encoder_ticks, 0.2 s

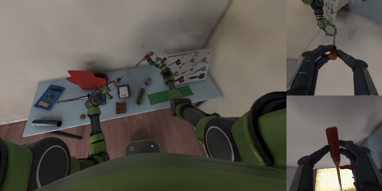R joints 6 28 46 143 -69 46, 785 -137 337, 78 62 -3, -2 -3 -100, 19, tips 0 -18 144, 12 18 146, -12 18 146. L joints 9 -9 107 43 -42 -103, 585 126 319, 61 -79 4, 63 45 -63, 3, tips 0 12 144, 12 -12 146, -12 -5 145. Torso joints 835. Base. Camera 98 -8 961, 47 -6 -88, -12 -99 0
2119,2370,2570,3679,1264,2575,19,0,-18,144,12,18,146,-12,18,146,2150,1950,3269,2532,1575,876,3,0,12,144,12,-12,146,-12,-5,145,835,0,0,2048

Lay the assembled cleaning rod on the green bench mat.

2118,2368,2572,3681,1267,2579,4,0,9,132,12,-5,136,-12,-8,134,2131,1929,3244,2680,1764,559,2,0,13,144,12,-12,146,-12,-5,145,835,0,0,2048
